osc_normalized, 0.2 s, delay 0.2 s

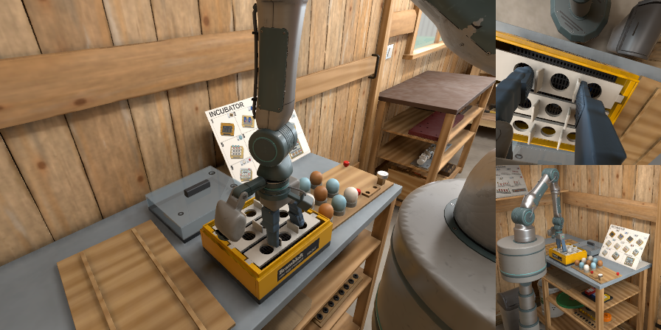R 336 225 940, 0 -1 -100, -33 94 -1, 70. Base. Camera -115 449 1420, 82 -30 -49, -37 -93 -5

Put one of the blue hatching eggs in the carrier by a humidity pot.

[0.010, -0.009, 0.147, 0.000, 0.000, 0.000, -0.56, 0.000, 0.000, 0.000]
